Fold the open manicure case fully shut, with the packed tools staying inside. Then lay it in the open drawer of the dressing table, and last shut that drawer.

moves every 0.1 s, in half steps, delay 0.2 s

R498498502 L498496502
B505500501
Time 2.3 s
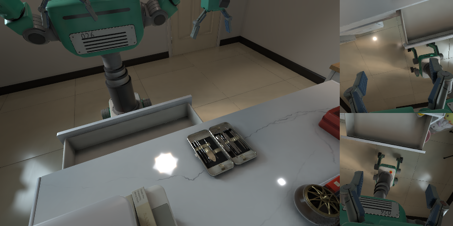C544 R425538387500600500406500467116e342483408 L533558405500600500406500467116e547503489

B518500503
B534501506
B547501508
B553502509
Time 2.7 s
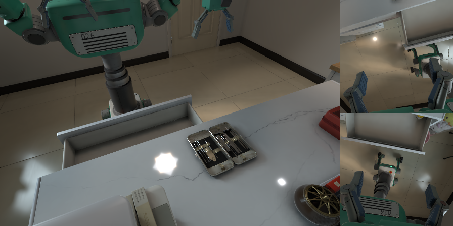C544 R427538384500600500406500466116e343483405 L535557403500600500406500466116e547503487

B551502509
B542501508
B526500505
hold
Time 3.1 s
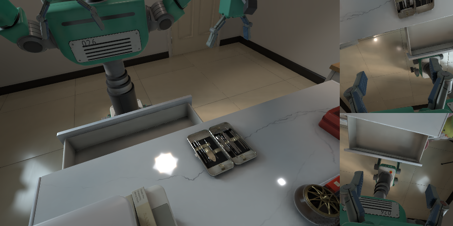C544 R439538362500600500407500464116e355483381 L546558384500600500407500464116e556503469

hold
hold
hold
R499500496
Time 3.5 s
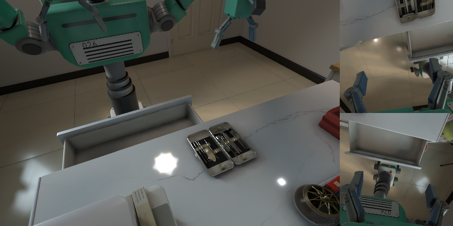C544 R439538361500600500407500463116e356483379 L546557383500600500407500463116e557503467

hold
hold
hold
hold
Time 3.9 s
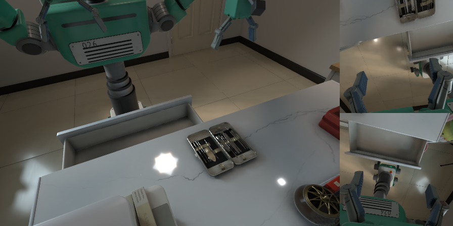C544 R439538361500600500407500463116e356483379 L546557383500600500407500463116e557503467

L495506493503492505460
L493516482506482513460
L488534465510468524460
L484550450512456533500
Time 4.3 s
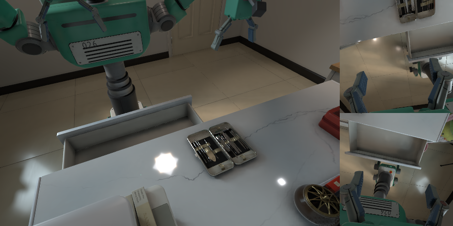C544 R439538361500600500407500463116e356483379 L546559381496600502409497458116e557503464

L481564438517444540460
L480570431518438546460
L479572427518436548460e515572426
L480572427518434548460e518580434
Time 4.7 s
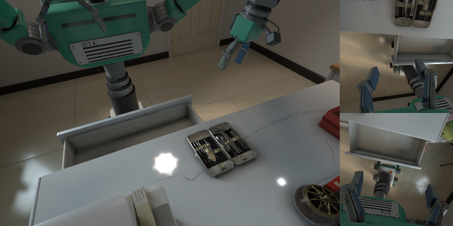C544 R439538361500600500407500463116e356483379 L543572369467594507434482427073e557510450

L480572427518434548460
L479572427517434550478
L479572425517432550500
L481570425518434548500
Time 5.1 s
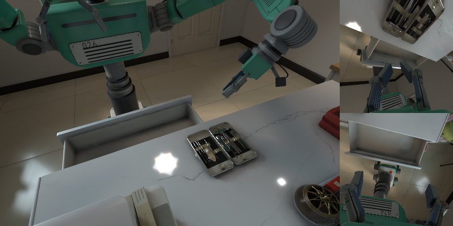C544 R439538361500600500407500463116e356483379 L539587353436577496481480404012e560526438

L482568432517438544500
L485566438515444539500
L490558455511458530500
L491550472507472519500
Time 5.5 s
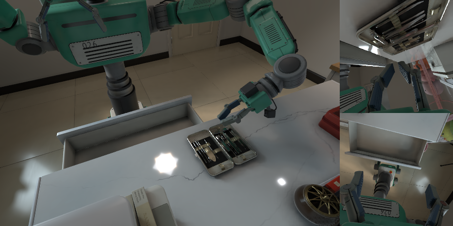C544 R439538361500600500407500463116e356483379 L536602339422557474527494404012e562541431

L494532487503486509500
L496518497500494502500
L498506502
hold
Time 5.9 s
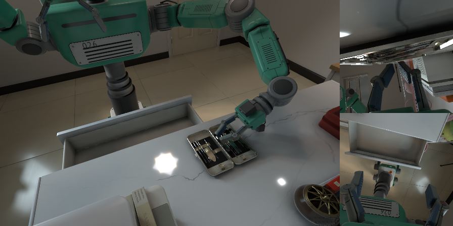C544 R439538361500600500407500463116e356483379 L535611335421550466539500408012e562548430

hold
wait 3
L496492501
hold
hold
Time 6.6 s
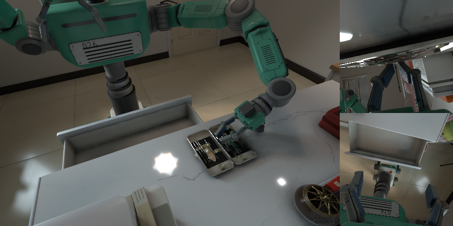C544 R439538361500600500407500463116e356483379 L535611335421550466540500408012e562548430

hold
L501496508500500502488
L503496515
L501498514
hold
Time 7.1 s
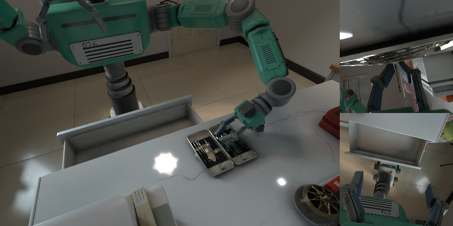C544 R439538361500600500407500463116e356483379 L535611335421550466540500408012e563548430

L495500503e501512496
L498502502e500514498
L498504502
L498502500
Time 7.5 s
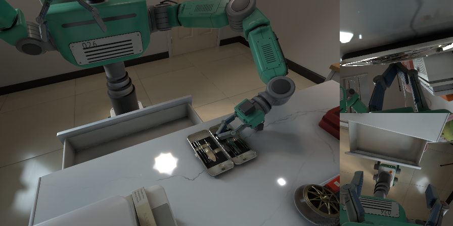C544 R439538361500600500407500463116e356483379 L535611337420550466540500408000e564549432

L498500498
L501500496
L501500492
L504500491
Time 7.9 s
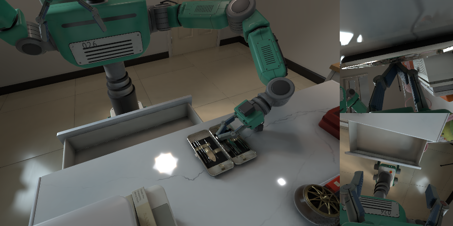C544 R439538361500600500407500463116e356483379 L535612337420549466540500408000e564550431

L504500491
L501500492
L499496496
L498492500500500500512
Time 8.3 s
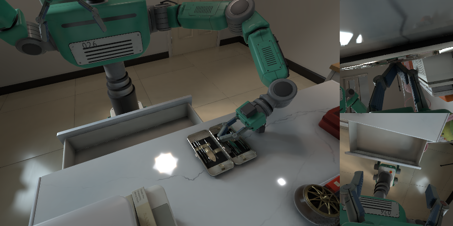C544 R439538361500600500407500463116e356483379 L536612335420549466540500408000e562551430

L497482504
L496474509
L498476524
L501484541
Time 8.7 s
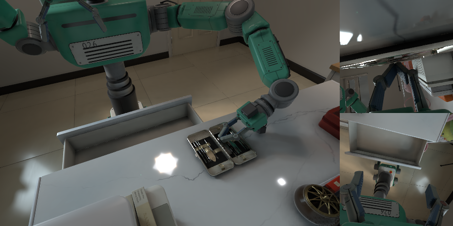C544 R439538361500600500407500463116e356483379 L536610335420549466540501408000e563549431

L507488564
L508488579
L509490573
L505492554
